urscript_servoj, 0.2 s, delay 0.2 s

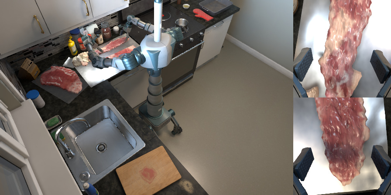R joints 57 16 -38 55 -113 84 -65, 643 -106 951, 8 49 -87, 99 -10 4, 96. L joints 59 23 -41 54 -107 84 -68, 647 182 956, 9 -50 -86, -99 -12 -4, 96. Torso joints 446. Base. Camera -891 828 2289, 47 -37 -80, -64 -77 -1
servoj([1.0012, 0.2817, -0.6665, 0.9685, -1.9808, 1.4679, -1.1285]) # right
rq_move(0) # right
servoj([1.0369, 0.3968, -0.7204, 0.9486, -1.8712, 1.4680, -1.1817]) # left
rq_move(0) # left
set_torso([0.446])
set_base([0.000, 0.000, 0.0000])

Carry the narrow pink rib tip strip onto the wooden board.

servoj([1.0068, 0.2712, -0.6697, 0.9340, -1.9813, 1.4548, -1.1493]) # right
servoj([1.0423, 0.3818, -0.7249, 0.9150, -1.8740, 1.4555, -1.1991]) # left
set_base([0.000, 0.000, 0.0004])
